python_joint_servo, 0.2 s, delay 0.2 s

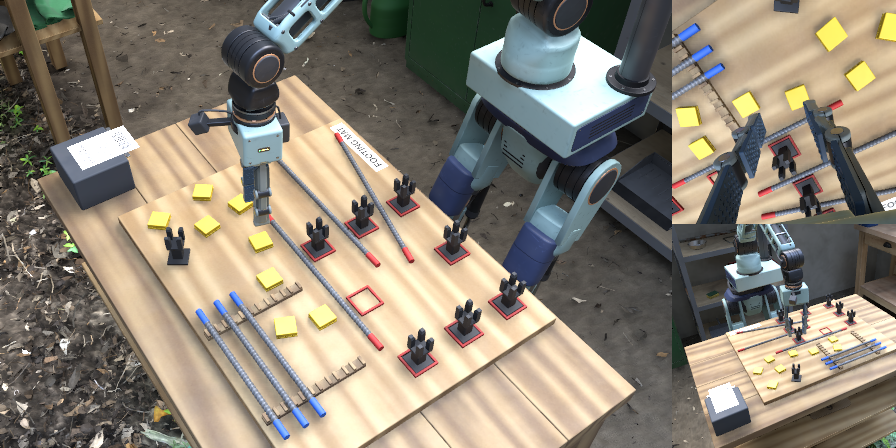R joints 7 42 8 79 -8 56 17, 629 -26 996, 6 -2 -100, -25 -97 0, 47. Torso joints 405. Base. Camera 1027 765 1893, -39 -55 -73, -82 57 0
arm.servo_j([0.131, 0.734, 0.147, 1.381, -0.136, 0.977, 0.297])
arm.gripper.move(0.047)
torso.move(0.405)
base.move(0.000, 0.000, 0.000)

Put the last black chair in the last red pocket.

arm.servo_j([0.106, 0.943, 0.049, 1.048, -0.120, 1.016, 0.489])
